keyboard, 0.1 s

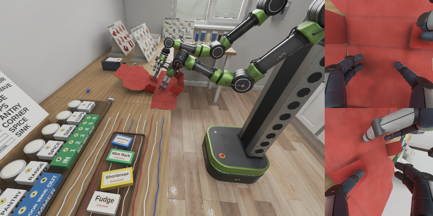R -31 435 951, -36 49 -79, 9 -83 -56, 69, tips 0 -43 146, 12 43 147, -12 43 147. L 20 482 872, -46 88 -3, 11 9 99, 70, tips 0 44 146, 12 -43 147, -12 -43 147. Base. Camera 506, 2 62 79, 100 -4 0

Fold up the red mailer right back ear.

R> d1 L> z12
